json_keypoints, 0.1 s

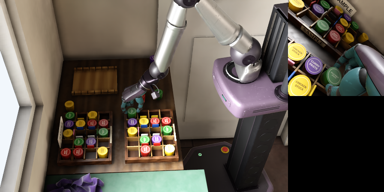R 496 -55 66, 0 1 -100, 100 -8 0, 22, tips 15 21 124, 16 72 125, 7 44 66, -10 41 59, -22 40 54. Base. Camera 687 1018 1287, -15 -68 -72, -98 22 0
{"arm": {"points": [496.3, -56.2, 186.3, 475.2, -53.4, 66.3, 517.3, -56.9, 66.3], "thumb": [15.3, 20.6, 123.9], "index": [15.6, 71.8, 125.0], "middle": [6.7, 43.8, 66.5], "ring": [-10.0, 41.3, 59.2], "little": [-21.7, 40.4, 53.9]}, "base": [0.0, 0.0, 0.000]}

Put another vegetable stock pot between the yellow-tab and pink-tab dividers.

{"arm": {"points": [496.1, -56.6, 172.0, 482.7, -54.5, 52.0, 509.8, -56.8, 52.0], "thumb": [15.8, 24.2, 123.3], "index": [15.9, 68.1, 124.4], "middle": [6.7, 43.8, 66.3], "ring": [-10.2, 41.0, 59.1], "little": [-21.2, 39.9, 54.3]}, "base": [0.0, -0.2, 0.000]}
